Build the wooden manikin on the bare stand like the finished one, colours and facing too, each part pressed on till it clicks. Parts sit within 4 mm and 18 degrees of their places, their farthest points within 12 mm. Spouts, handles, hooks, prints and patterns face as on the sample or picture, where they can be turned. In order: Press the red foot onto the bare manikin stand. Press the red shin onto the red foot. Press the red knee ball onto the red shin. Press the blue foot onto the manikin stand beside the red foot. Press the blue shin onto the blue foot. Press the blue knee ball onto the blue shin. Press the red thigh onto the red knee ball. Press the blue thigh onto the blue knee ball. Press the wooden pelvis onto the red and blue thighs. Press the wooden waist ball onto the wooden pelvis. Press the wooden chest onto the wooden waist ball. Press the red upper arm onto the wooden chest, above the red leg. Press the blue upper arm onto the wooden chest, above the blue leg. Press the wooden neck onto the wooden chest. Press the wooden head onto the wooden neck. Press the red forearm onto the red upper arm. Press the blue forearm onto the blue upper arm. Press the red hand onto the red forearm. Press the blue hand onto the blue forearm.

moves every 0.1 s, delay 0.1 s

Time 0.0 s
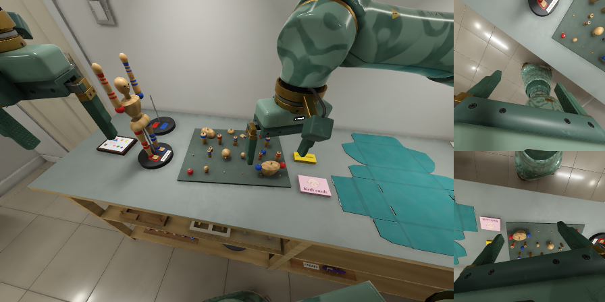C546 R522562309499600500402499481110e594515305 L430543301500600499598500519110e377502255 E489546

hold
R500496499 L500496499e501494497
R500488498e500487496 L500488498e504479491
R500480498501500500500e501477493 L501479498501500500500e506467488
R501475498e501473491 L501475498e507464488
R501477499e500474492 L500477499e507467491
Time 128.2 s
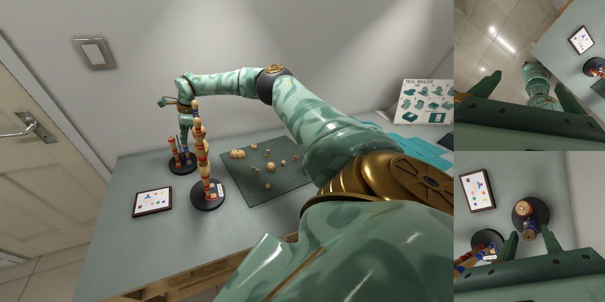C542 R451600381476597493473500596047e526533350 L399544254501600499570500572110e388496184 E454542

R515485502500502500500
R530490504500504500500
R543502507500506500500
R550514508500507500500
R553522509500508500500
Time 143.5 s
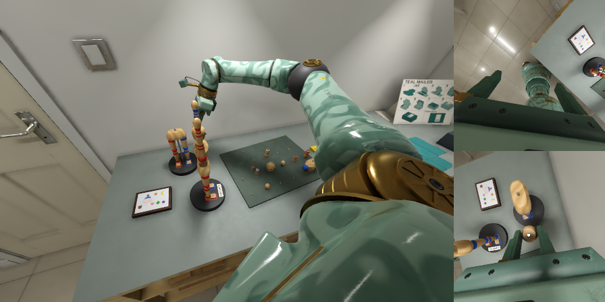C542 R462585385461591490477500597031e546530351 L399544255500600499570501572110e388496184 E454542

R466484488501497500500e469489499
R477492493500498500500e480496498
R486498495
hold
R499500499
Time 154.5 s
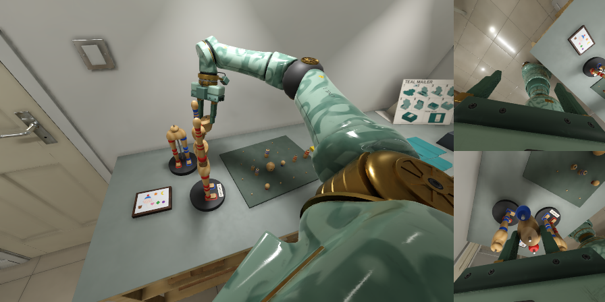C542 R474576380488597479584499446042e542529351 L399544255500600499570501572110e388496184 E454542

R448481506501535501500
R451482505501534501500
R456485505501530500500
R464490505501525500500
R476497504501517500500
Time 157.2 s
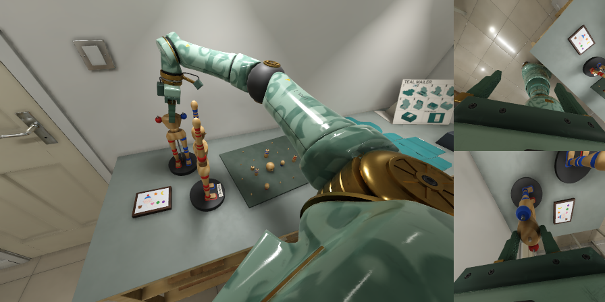C542 R444574381477597494528501404042e519530349 L399544255500600499570500572110e387497185 E454542

R501500500
hold
hold
hold
R501500499500500499510
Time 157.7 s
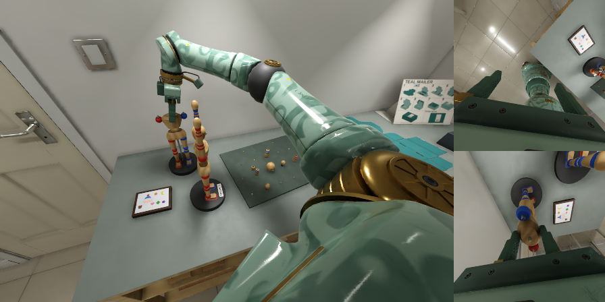C542 R445574380478597494528501404042e520530349 L399544255501600499570500572110e388496184 E454542

R501500499500500499509
hold
hold
R500498500
R500493500
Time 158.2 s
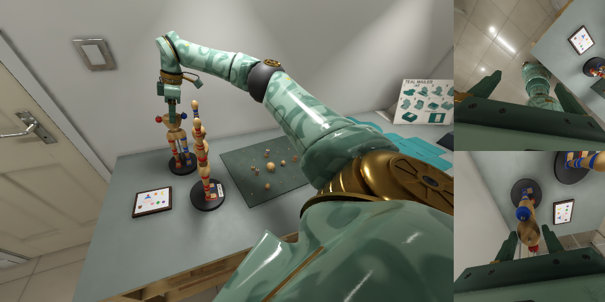C542 R445574380479597494528500404051e520530349 L399544255501600499570500572110e388496184 E454542

R502486500
R514479500501495499500
R529478501502489497500
R545486502502483495500
R555496503502480494500
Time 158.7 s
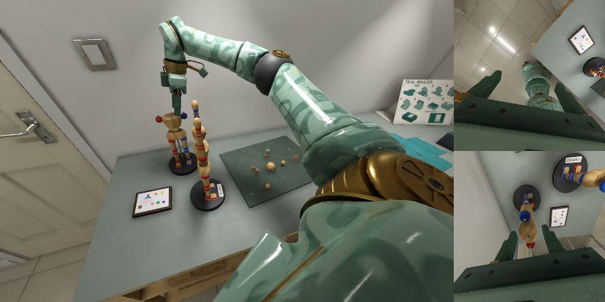C542 R453566381482598494538501407051e523525349 L399544255501600499570500572110e388496184 E454542

R559505504503478494500
R559511504504477494500
R557515503504477494500
R556518503504478494500
R556520503504478495500
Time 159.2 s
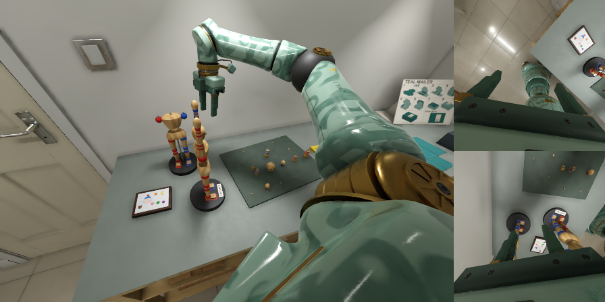C542 R482570382494600496571501430051e546524350 L399544255501600499570500572110e388496184 E454542

R555521503505478496500
R554521503506478496500
R553520503506478496500
R554520504506478497500
R553520504506479498500
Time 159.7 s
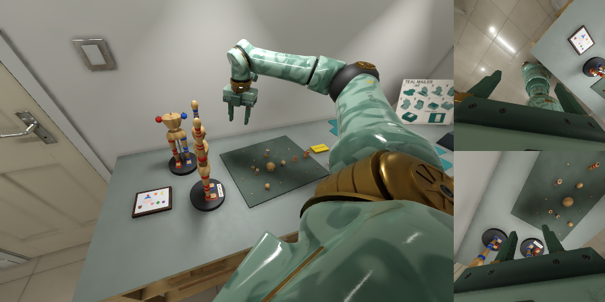C542 R508580384501600504591501459051e570530345 L399544255501600499570500572110e388496184 E454542

R553521503506479498500
R552521503506479499500
R552520504507479499500
R552520504507479500500e536521465
R551519503507479501500e532522464
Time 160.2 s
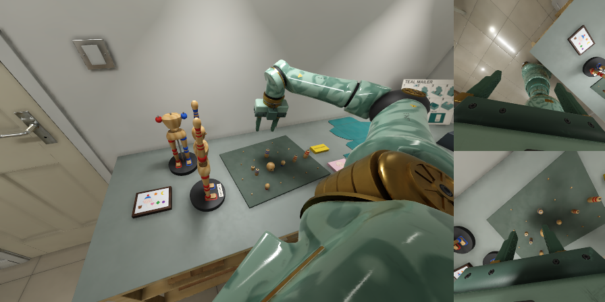C542 R539591386499598518600500501051e592540331 L399544255501600499570500572110e388496184 E454542

R550520504507479501500e528520464
R551520504506479501500e524517464
R551520504506479502500
R550519503507479503500
R550519503507480503500
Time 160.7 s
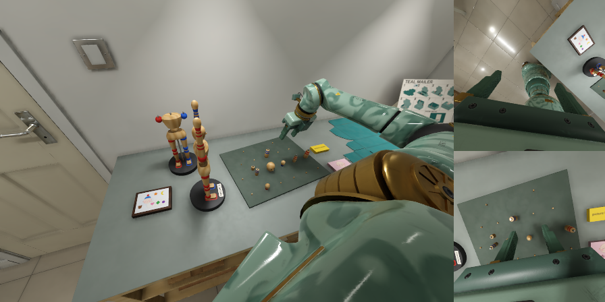C542 R563601387490596525594501535051e606549312 L399544255501600499570500572110e388496184 E454542

R550519504506480503500e508512478
R548519504506480503500e504512485
R541519503505482503500
R533517502504486503500
R521514501503491502500
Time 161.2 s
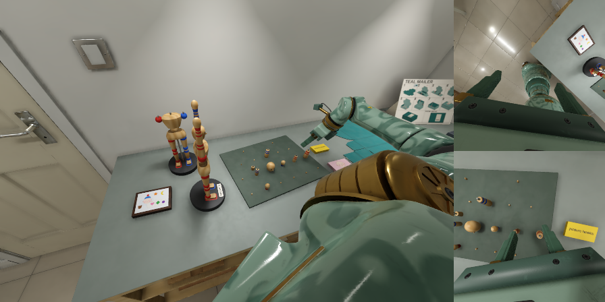C542 R590612389474592528574500567051e610555302 L399544255501600499570500572110e388496184 E454542

R511510501502495501500
R504506500
hold
hold
R500499500
hold
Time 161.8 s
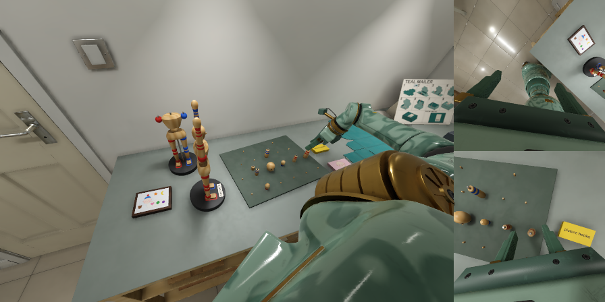C542 R594616389470591528569500572051e609556302 L399544255501600499570500572110e388496184 E454542

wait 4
R499500500
hold
hold
hold
R502504499500500500478
R503510497
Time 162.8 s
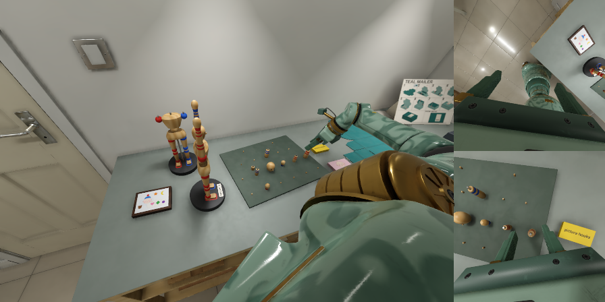C542 R594616389470591528569500572048e609556302 L399544255501600499570500572110e388496184 E454542

R502517497
R501522499e496512501
R500524500
R500523500
R501518499
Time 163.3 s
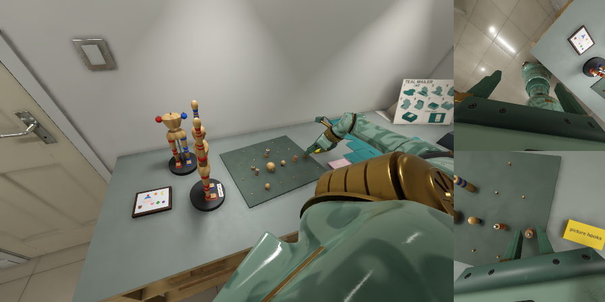C542 R595626388470591528569500572029e608560302 L399544255501600499570500572110e388496184 E454542

R500512500
R500506500
hold
hold
hold
R500499499500500500471
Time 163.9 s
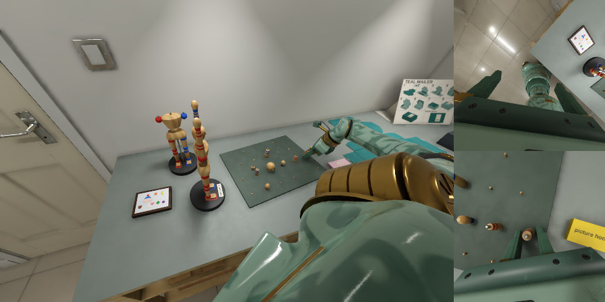C542 R595631389470591528569500572029e607562303 L399544255501600499570500572110e388496184 E454542

hold
hold
R500500500
R500497500
R500490500
R494482499500499500500
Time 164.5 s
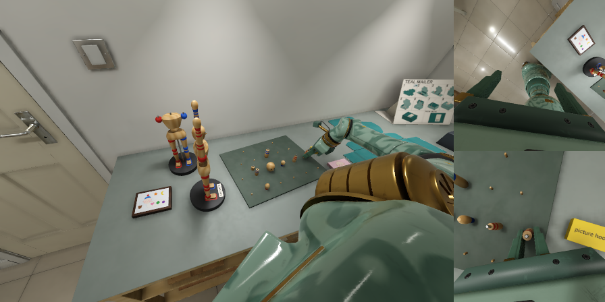C542 R595631388470591528569500572019e607562303 L399544255501600499570500572110e388496184 E454542

R481474498500496500500
R467470497500493500500e504489498
R457470496500491500500e501493503
R451473495500490500500
R449474496500490500500
